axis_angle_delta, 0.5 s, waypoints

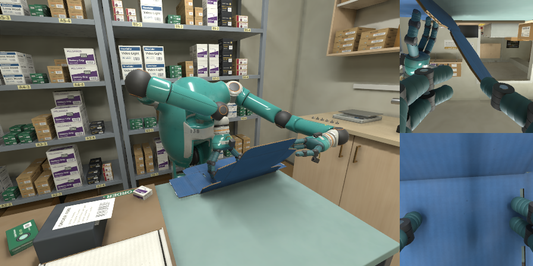R 460 -29 27, 28 -1 -96, 5 -100 2, 92, tips 0 -56 146, 12 54 147, -12 54 147. L 557 193 110, 3 -100 -9, 100 3 5, 28, tips 0 23 146, 12 -22 147, -12 -21 147. Base. Camera 1036 -342 392, -90 33 -30, 35 94 -3

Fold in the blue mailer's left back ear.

right position: -0.2 0.0 -1.7; rotation: -0.84 0.36 0.40 0.4; gripper: 9.2; index: 0.0 0.0 0.0; middle: 0.0 0.0 0.0
left position: 0.2 -1.8 -3.1; rotation: 0.31 -0.93 -0.19 40.7; gripper: 0.9; thumb: 0.0 -1.1 0.0; index: 0.0 0.9 0.0; middle: 0.0 0.9 0.0
base: 0.0 0.0 0.0
